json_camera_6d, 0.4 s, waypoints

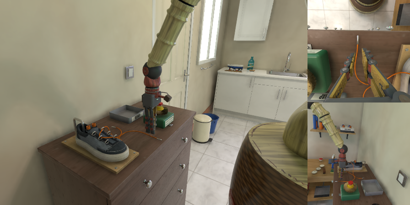R -8 123 806, -1 94 33, -48 28 -83, 19. Base. Camera 440, 1 -94 -33
{"arm": {"position": [-0.008, 0.123, 0.806], "rotation": [0.875, 0.164, -0.455, -0.484, 0.285, -0.828], "gripper": 0.019}, "base": [0.000, 0.000, 0.000]}

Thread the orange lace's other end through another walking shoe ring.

{"arm": {"position": [-0.004, 0.157, 0.823], "rotation": [0.781, 0.209, -0.588, -0.624, 0.251, -0.740], "gripper": 0.019}, "base": [0.000, 0.000, 0.000]}
